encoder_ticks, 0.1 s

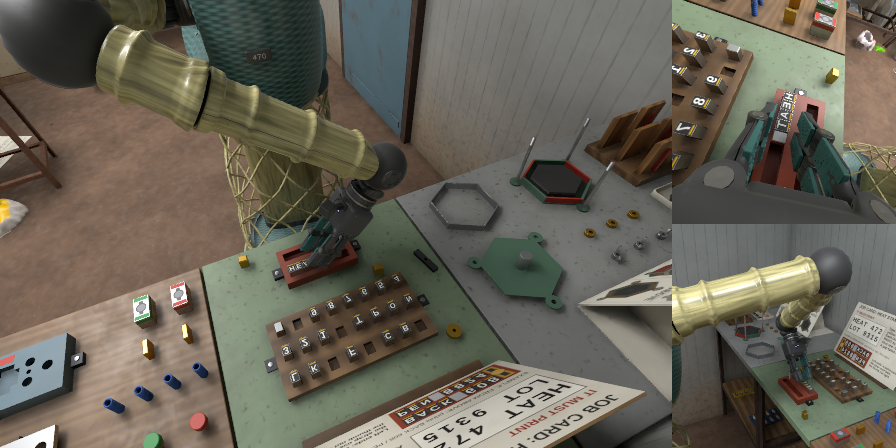R joints 104 2 55 102 94 94 -6, 630 35 915, 11 -63 -77, -99 -17 0, 30. Torso joints 713. Base. Camera 1083 15 1529, -64 9 -76, 22 97 -6
3237,2072,2671,3205,3119,3113,1977,30,713,0,0,2048

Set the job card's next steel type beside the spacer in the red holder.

3243,2066,2689,3183,3131,3122,1958,30,713,0,0,2048
